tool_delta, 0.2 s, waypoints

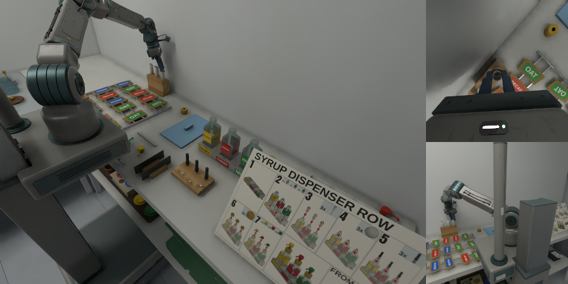R -267 480 1214, 25 97 3, 10 0 -99, 21. Base. Camera 648, 4 64 76, 100 -6 0

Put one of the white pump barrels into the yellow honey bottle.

R507500473500500500479 B500500500
